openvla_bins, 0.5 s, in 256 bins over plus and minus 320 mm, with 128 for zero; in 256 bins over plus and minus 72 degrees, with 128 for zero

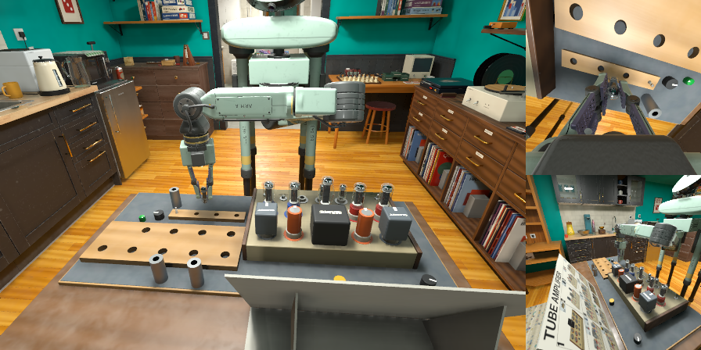R -166 45 781, 2 88 48, -98 10 -15, 19. Base. Camera 514, -2 -88 -48

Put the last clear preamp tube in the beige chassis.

178 112 119 128 128 128 0 128 128 128
